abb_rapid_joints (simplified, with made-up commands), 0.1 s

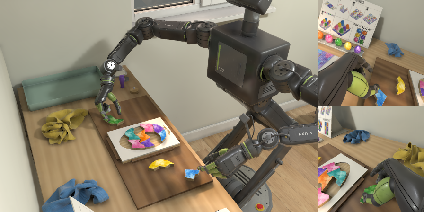R joints 81 63 -100 87 133 -32 -5, 528 -231 62, -16 63 -76, 97 23 -1, 30, tips 15 16 124, 15 78 125, 7 43 74, -10 40 66, -22 39 60. L joints 53 93 -74 132 27 -21 122, 430 262 132, 32 -72 -61, -91 -41 0, 20, tips 15 -22 124, 15 -72 125, 6 -43 74, -10 -40 66, -22 -39 59. Torso joints 347. Base. Camera 1010 866 953, -45 -68 -58, -84 55 0
T_ROB_R: MoveAbsJ [80.9,62.6,-100.2,87.3,132.7,-31.6,-4.6], v10, fine, tool0;
T_ROB_R: g_MoveTo 30.0;
T_ROB_R: Set_thumb [14.8,15.5,124.2];
T_ROB_R: Set_index [14.8,78.0,125.5];
T_ROB_R: Set_middle [6.6,43.1,74.1];
T_ROB_R: Set_ring [-9.5,40.1,65.5];
T_ROB_R: Set_little [-21.6,39.0,59.8];
T_ROB_L: MoveAbsJ [52.8,93.2,-73.6,132.0,27.5,-21.3,122.3], v10, fine, tool0;
T_ROB_L: g_MoveTo 20.3;
T_ROB_L: Set_thumb [15.2,-22.1,124.2];
T_ROB_L: Set_index [15.1,-71.8,125.5];
T_ROB_L: Set_middle [6.1,-43.0,74.1];
T_ROB_L: Set_ring [-10.3,-40.2,65.7];
T_ROB_L: Set_little [-21.7,-39.4,59.1];
Set_torso [347.3];
Set_base [0.0,0.0,0.0];

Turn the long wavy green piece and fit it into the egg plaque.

T_ROB_R: MoveAbsJ [75.0,60.2,-93.8,78.4,140.2,-41.3,-18.2], v400, fine, tool0;
T_ROB_R: Set_thumb [14.8,15.3,124.2];
T_ROB_R: Set_index [14.9,77.9,125.5];
T_ROB_R: Set_middle [6.6,43.4,73.7];
T_ROB_R: Set_ring [-9.6,39.4,64.9];
T_ROB_R: Set_little [-21.3,39.0,59.0];
T_ROB_L: MoveAbsJ [52.8,93.2,-73.6,132.0,27.4,-21.2,122.4], v10, fine, tool0;
T_ROB_L: Set_thumb [15.3,-22.0,124.3];
T_ROB_L: Set_index [15.0,-71.3,125.4];
T_ROB_L: Set_middle [6.0,-43.2,74.4];
T_ROB_L: Set_ring [-10.4,-40.4,65.8];
T_ROB_L: Set_little [-21.4,-39.3,59.1];
